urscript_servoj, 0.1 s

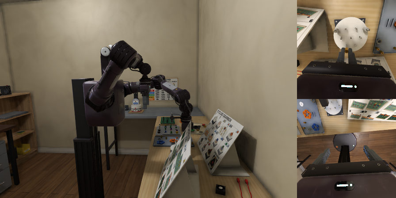R joints 140 30 -90 125 -84 49 -171, 301 -63 352, 0 0 -100, 0 -100 0, 110. L joints 103 3 -113 71 -72 19 150, 538 -3 112, 0 0 -100, 14 99 0, 11. Torso joints 691. Base. Camera 430 -1085 545, -11 98 -15, 99 11 -3
servoj([2.4363, 0.5196, -1.5696, 2.1887, -1.4575, 0.8582, -2.9908]) # right
rq_move(0) # right
servoj([1.7891, 0.0559, -1.9807, 1.2341, -1.2602, 0.3336, 2.6210]) # left
rq_move(230) # left
set_torso([0.691])
set_base([0.000, 0.000, 0.0000])

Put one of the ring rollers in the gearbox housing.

servoj([2.4362, 0.5197, -1.5688, 2.1898, -1.4571, 0.8582, -2.9892]) # right
servoj([1.7859, 0.0516, -2.0025, 1.2381, -1.2349, 0.3348, 2.6320]) # left
rq_move(255) # left
set_base([0.000, 0.000, -0.0002])
